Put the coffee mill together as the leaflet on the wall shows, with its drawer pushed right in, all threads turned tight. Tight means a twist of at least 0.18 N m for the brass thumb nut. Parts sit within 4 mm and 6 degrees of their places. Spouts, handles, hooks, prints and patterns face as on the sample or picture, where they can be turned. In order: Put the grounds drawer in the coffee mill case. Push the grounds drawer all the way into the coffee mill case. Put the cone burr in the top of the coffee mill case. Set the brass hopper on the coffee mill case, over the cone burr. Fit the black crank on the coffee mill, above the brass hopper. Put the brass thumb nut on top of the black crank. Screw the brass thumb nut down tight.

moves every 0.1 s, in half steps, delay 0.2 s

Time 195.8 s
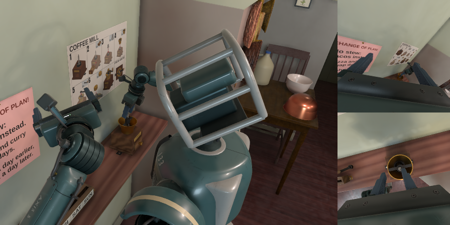C531 R469674522477597509536500593042e546647531 L447588404456507589585471544110e446634304

R438544407494502487500e404506477
R441558410494502489500e412520468
R443566412495500491500e419532461
R443568414495500491500e422534453
R443568414496500489500e423534446
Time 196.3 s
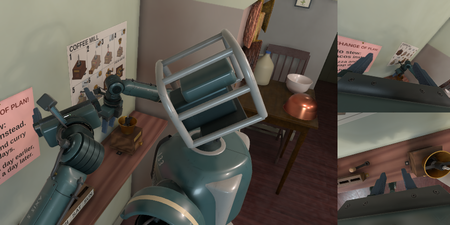C531 R454681499488599505537499593042e525650525 L447588404456507589585471544110e446634304

R446570417496500489500e428534440
R450570421495502491500e438528442
R456566430497502493500
R467554452497500495500
R480542471
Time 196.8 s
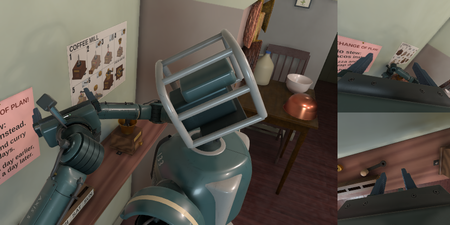C531 R438702473499600501537499593042e501660507 L447588404456508589585471544110e446634304

R492528487
R497516495500500500500
hold
hold
hold
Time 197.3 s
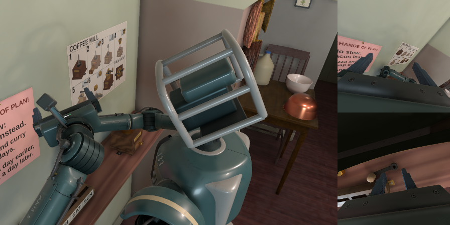C531 R434711468501600500537500593042e499662502 L447588404456507589585471544110e446634304

hold
R500500500
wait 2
R502512500
R502524500
R502532502
R500536502
R500538500
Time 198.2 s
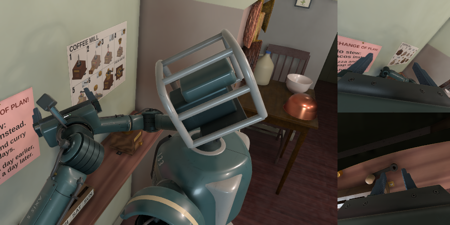C531 R434714468501600500537500593042e500664502 L447588404456507589585471544110e446634304

R500532500
R500522500
R500512500
R500506500
R500502500500500500470
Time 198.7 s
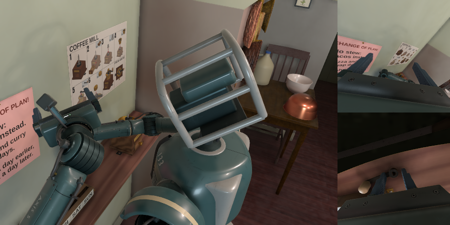C531 R434722468501600500537500593042e501667501 L447588404456507589585471544110e446634304

hold
hold
hold
hold
hold
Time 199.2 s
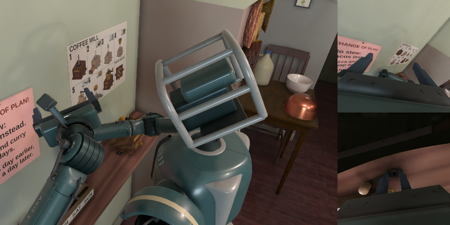C531 R434722468501600500537500593025e501667501 L447588404456507589585471544110e446634304

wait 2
R500488500
R502470500500498500500
R505442509500488500500
R511426518500474500500
R521426534500454500500
R531434547500436500500e527458549
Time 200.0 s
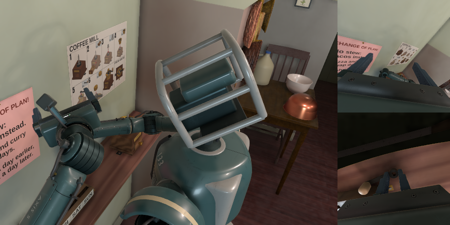C531 R435713469501600500531500595025e501663504 L447588404456507589585471544110e446634304

R534440556500428500500e533458550
R534446556500428498500e536462544
R532450554502428498500
R532454554502426500500
R534458554500426500500
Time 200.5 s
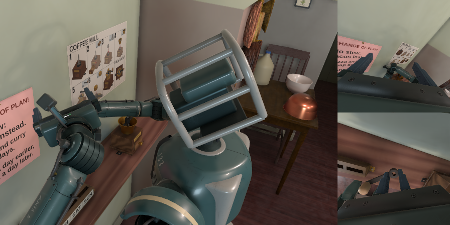C531 R443696483501600500470500595025e510652517 L447588404456507589585471544110e446634304

R534462554500428498500
R532464554500426498500
R530464553500426500500
R530466553500426500500
R532468552502426498500
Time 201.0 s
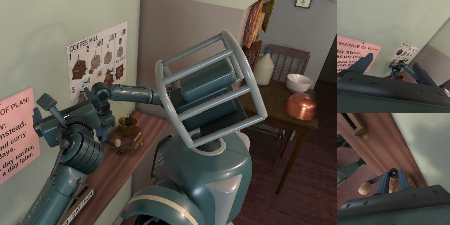C531 R452685498500600500415500553025e521645525 L447588404456507589585471544110e446634304

R532470552502426498500
R532470554500426500500
R532472554500428500500
R534474556502428500500
R534478556502426498500e539480510
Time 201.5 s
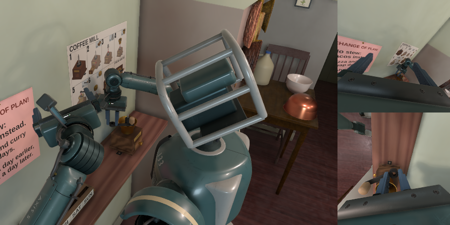C531 R460678511500600500400500493025e530641529 L447588404456507589585471544110e446634304

R532482554500426498500e535478510
R530488551500430498500
R529494547502436500500
R522504538502450500500
R516516525502466498500
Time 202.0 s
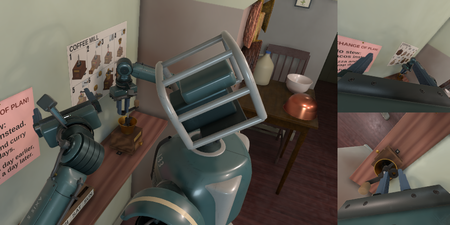C531 R469672527500600500431500428025e542636532 L447588404456507589585471544110e446634305

R508516513500482498500
R501512504500494500500
hold
hold
hold
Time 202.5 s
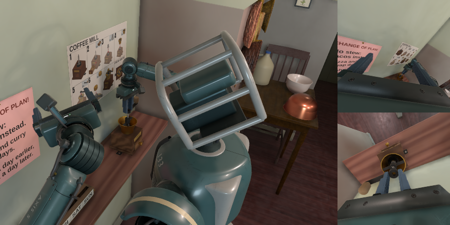C531 R472675532501600500449501414025e544637532 L447588404456507589585471544110e446634305

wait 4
R500502502
R501504504500502498500
R503508505
R501510504500502498500
R500510502
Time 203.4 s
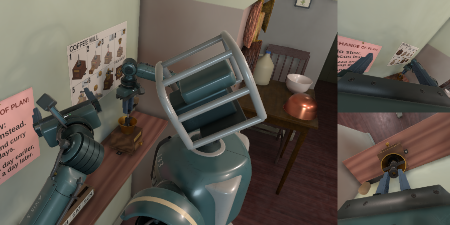C531 R472676533501600501448501415025e544637532 L447588404456507589585471544110e446634305

R500510500
R500510500
R500510500
R500510500
R500510500
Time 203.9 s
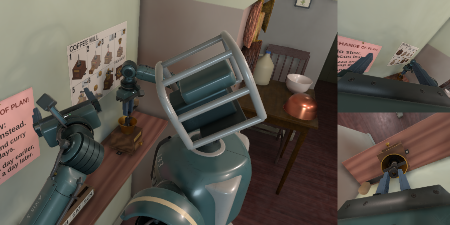C531 R472679533502600501447502415025e544638532 L447588404456507589585471544110e446634305

R500510500
R500510498
R500510500
R500510500
R500510502
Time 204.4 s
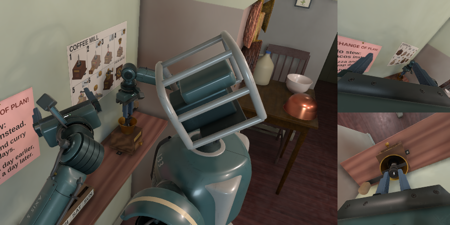C531 R472681533502600501447502415025e545639532 L447588404456507589585471544110e446634305

R500510502
R500506502
hold
R500502502
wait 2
R500502502500500500512
hold
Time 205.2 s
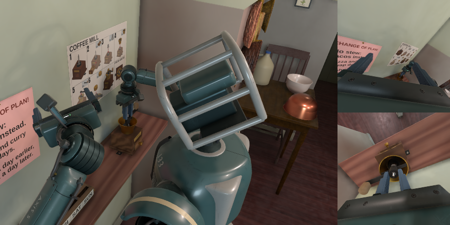C531 R472683533502600500447501415025e545639532 L447588404456507589585471544110e446634305

hold
hold
hold
hold
R500484498
R499468496500502500505
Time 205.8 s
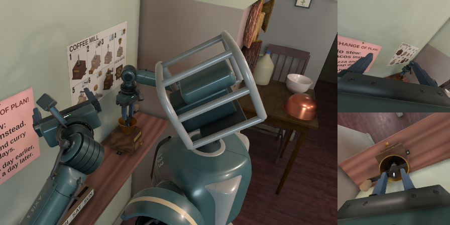C531 R472684533502600500447501415037e545639532 L447588404456507589585471544110e446634305

R493462481498510500500
R484470461496524497500
R470494431495542495500
R459520402493558495500
R452534391491564495500
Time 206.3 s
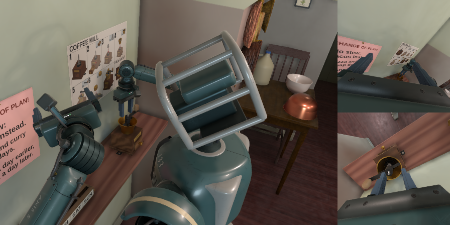C531 R470676527503600499436501423042e542638532 L447588404456507589585471544110e446634305

R452536391490566496500e442522483
R451536389490566498500e446520481
R450534391490568500500
R448534391490568500500
R446534392490568502500
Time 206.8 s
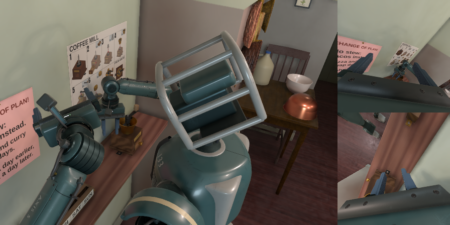C531 R457685497503599489404500473042e526644528 L447588404456507589585471544110e446634305

R446534392490570502500
R446534392490570502500
R443534396489568504500
R441534398489568504500
R437534401489566504500e443526440
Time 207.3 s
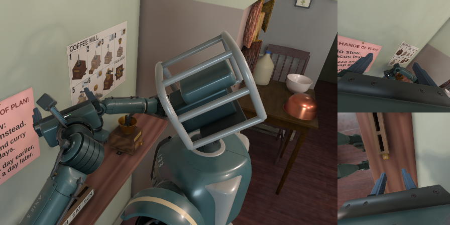C531 R441696464490598482409498542042e508655515 L447588404456508589585471544110e446634305

R432532402491566505500
R427532408493564507500
R422532415495562507500
R423530425495560507500
R429528434497552508500
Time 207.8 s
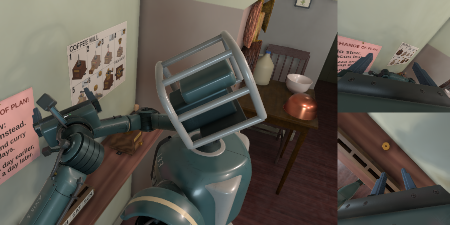C531 R422705437475596486450500587042e492662494 L447588404456508589585471544110e446634305

R447528453497538508500
R466528472499526506500
R483522491
R494512499500504500500
R500506502
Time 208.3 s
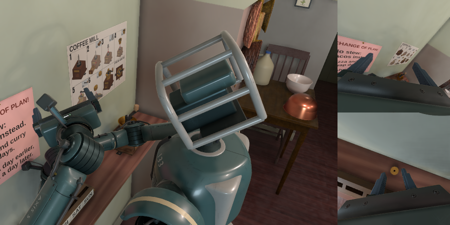C531 R410712425467594493480500598042e485664478 L447588404456507589585471544110e446634305

R500502502
hold
hold
hold
R500514500500500502500
R500528502
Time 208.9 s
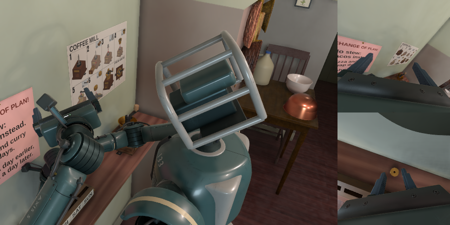C531 R410713426467594493481501598042e485665478 L447588404456507589585471544110e446634305

R500538502
R500538502
R500528500
R500516500
hold
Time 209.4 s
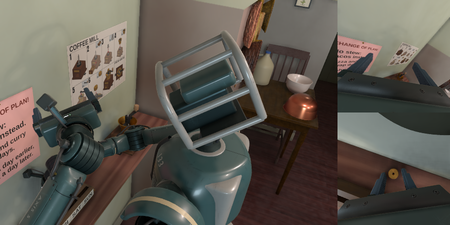C531 R410721426467594493481501598042e487668477 L447588404456508589585471544110e446634305

R500502500
R500500500500500500472
hold
hold
hold
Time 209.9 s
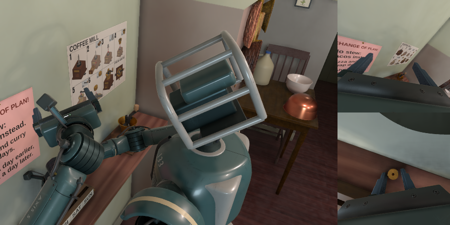C531 R410722426467594493481501598029e487669476 L447588404456507589585471544110e446634305

hold
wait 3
R500484500
R502466502e494482511
R510446516500502500500e498478528
R521436534500506500500e505480543
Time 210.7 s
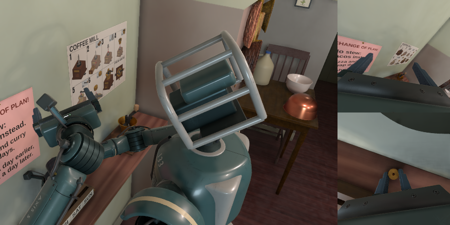C531 R410720426467594493481501598027e486667477 L447588404456507589585471544110e446634305

R537442562500514500500e524488567
R553454587500518500500e542494583
R561462601500520500500e553496587
R561464603498520498500e558494582
R561464601498520498500e561490576
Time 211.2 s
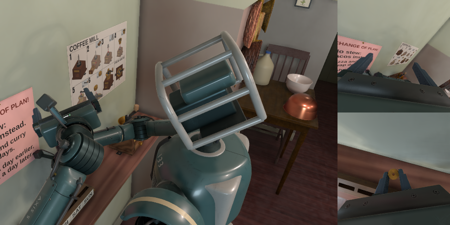C531 R419705442465594497491500600027e494664496 L447588404456507589585471544110e446634305

R561464601500520498500e564486571
R561464601500520498500e568482567
R559464602500520500500
R559462602500520500500
R561462601500520498500
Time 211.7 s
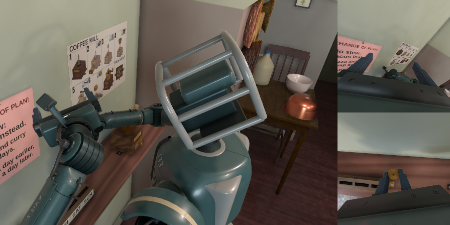C531 R435695470466594503510500599027e512660516 L447588404456507589585471544110e446634305

R561464601500520498500
R561464603500522500500
R561462601500520500500
R561462601500520500500
R561462601500520500500
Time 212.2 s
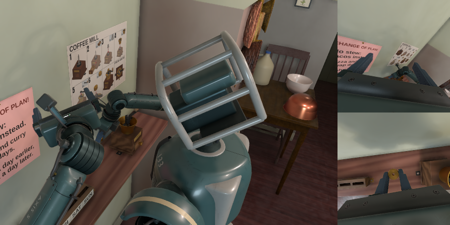C531 R452685498467594510529500596027e535652528 L447588404456507589585471544110e446634305

R560462598500520500500
R556464594500520500500e571456509
R550470585500516500500
R539486563500512498500
R526504542500508498500
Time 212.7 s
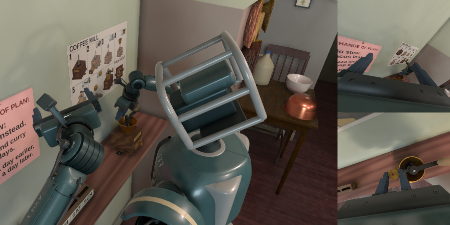C531 R466676523470594515545500589027e553643532 L447588404456507589585471544110e446634305

R513512522500504500500
R503510507500502500500
R500506500
hold
hold
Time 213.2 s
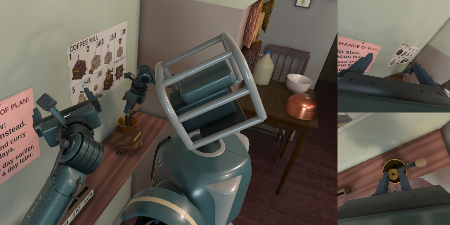C531 R472676533471594517551500586027e560640532 L447588404456507589585471544110e446634305

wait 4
R500502498
R499504496502500500500
R498506498
R500508498
R500510498
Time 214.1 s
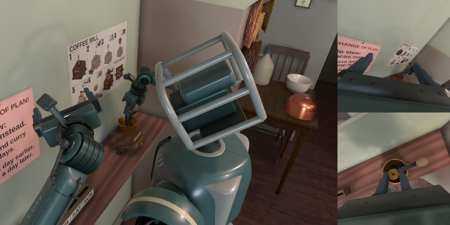C531 R472676532471594518551499586027e560640532 L447588404456507589585471544110e446634305

R500510500
R500508500
R500508500
R500508500
R500508500
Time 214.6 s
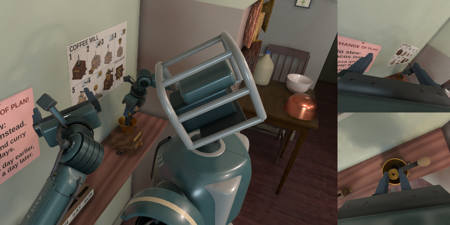C531 R472679532471594518551499586027e561640532 L447588404456507589585471544110e446634305

hold
R500506500
hold
R500500500
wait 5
R500500500500500500515
hold
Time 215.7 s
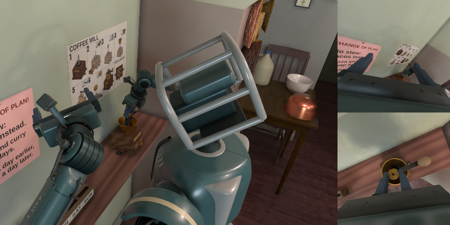C531 R472680532471594518551499586027e561640532 L447588404456507589585471544110e446634305

hold
hold
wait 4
R498500500500496500500
R498500500500462498500
R500500500499422494500
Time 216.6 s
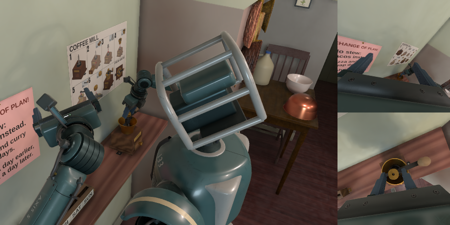C531 R472680532471594518551499586042e561640532 L447588404456507589585471544110e446634305

R502498500500402490500
R500498500502398490500
R498500500504398490500
R500500500505398491500
R500500498507398491500
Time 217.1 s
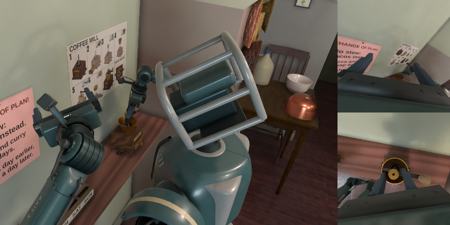C531 R472680532473596494476499597042e559641532 L447588404456507589585471544110e446634305

R500500498509398491500
R500502500511398494500
R500502500511400496500e458498499
R500502500513398496500
R500500500512398500500
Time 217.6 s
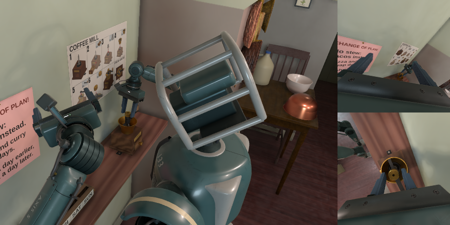C531 R472680532493598484406499535042e547644532 L447588404456508589585471544110e446634305

R500502500512398502500
R500502500512400502500
R500500500512398504500
R500502500509398505500
R500502500507400507500
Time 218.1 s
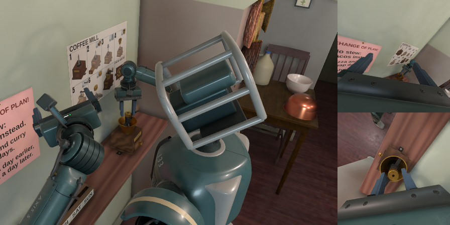C531 R472680532504600493418500443042e542644531 L447588404456507589585471544110e446634305

R500502500505404507478
R502502500503438505500
R500502500502476502500
R500500500
hold
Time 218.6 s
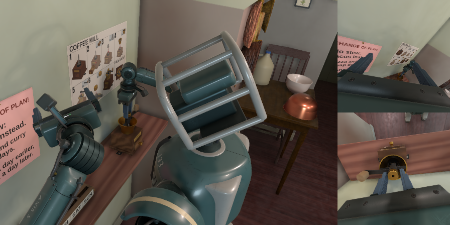C531 R472680533501600500479500402027e544644531 L447588404456507589585471544110e446634305

hold
R498500498500546500491
R498500498500592500500e500500500
R498500498500608502500
R498500498500610502500
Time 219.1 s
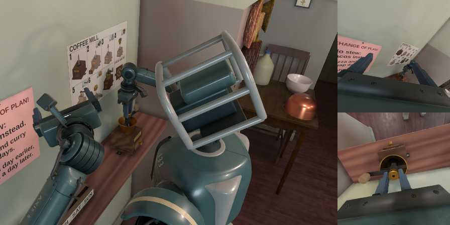C531 R472680533501600500458501409026e544644531 L447588404456508589585471544110e446634305

R498500498500610500500
R498500498500610500500
R498500498500612502500
R498500498500612502500e502498500
R498500498500610502500
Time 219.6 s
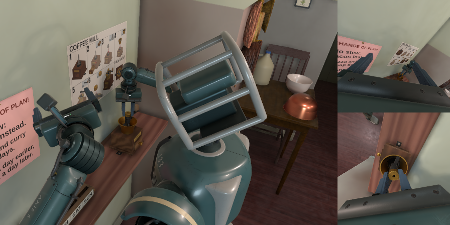C531 R472680533501600501400501500026e543645531 L447588404456508589585471544110e446634305

R498500498498610502500
R498500498500610502500
R498500498500610502500
R498500498500610502500
R498500498500610502500
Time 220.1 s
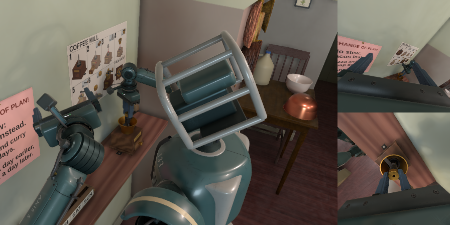C531 R472680533502600500449501586026e543646531 L447588404456507589585471544110e446634305

R498500498500612502500
R498500498500610502500e500502500
R498500498500610502500
R498500498500610500500e504490503
R498500498500610500500
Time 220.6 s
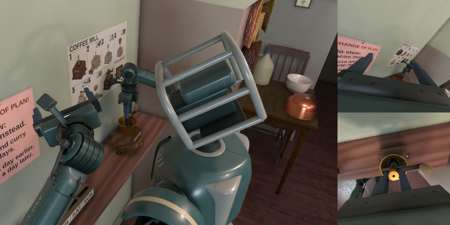C531 R472681532501600500548499588026e543647531 L447588404456508589585471544110e446634305

R498500498500610500500
R498500500500610500500e500498500
R498500500500610500500
R498500500500610500500
R498500498500608500500
